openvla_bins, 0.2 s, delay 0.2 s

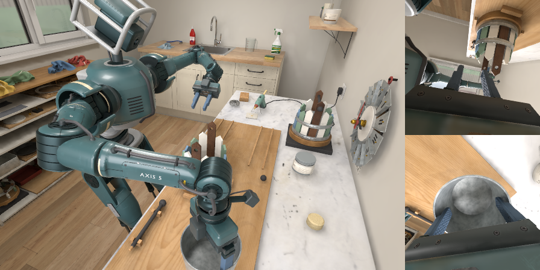R 19 255 521, -1 85 52, 51 46 -73, 99. L -14 -118 951, -33 82 -46, 93 21 -30, 40. Base. Camera 1501, 2 -85 -53

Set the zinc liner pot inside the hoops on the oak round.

136 97 149 128 128 128 241 128 128 128 128 128 128 92 128 128 128
